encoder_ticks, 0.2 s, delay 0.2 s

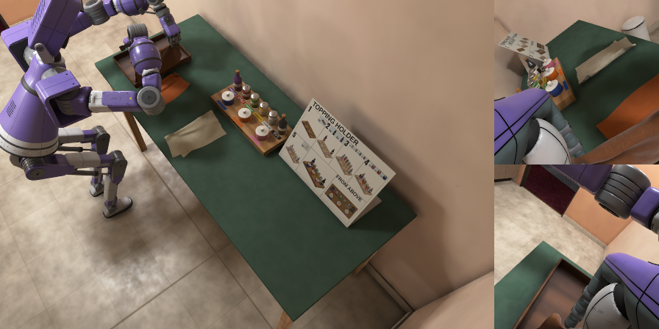R joints 119 42 -63 115 106 -78 -17, 434 -36 167, 1 0 -100, 0 100 0, 0, tips 15 27 124, 19 40 122, 6 45 63, -10 44 55. L joints 126 9 -71 52 107 -78 -48, 619 -59 150, 0 -3 -100, 0 100 -3, 1, tips 15 -27 124, 18 -41 122, 6 -45 63, -10 -43 56. Torso joints 276. Base. Camera 53 -1395 1367, 31 42 -85, 79 -61 -1
3405,2527,1335,3353,3252,1166,1857,0,15,27,124,19,40,122,6,45,63,-10,44,55,3480,2152,1239,2640,3263,1156,1506,1,15,-27,124,18,-41,122,6,-45,63,-10,-43,56,276,0,0,2048

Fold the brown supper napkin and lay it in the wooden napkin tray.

3394,2481,1307,3311,3211,1171,1847,0,16,34,123,19,37,120,6,45,63,-10,44,55,3445,2153,1256,2591,3266,1166,1438,0,16,-34,123,19,-38,121,6,-45,63,-10,-43,56,276,0,0,2048
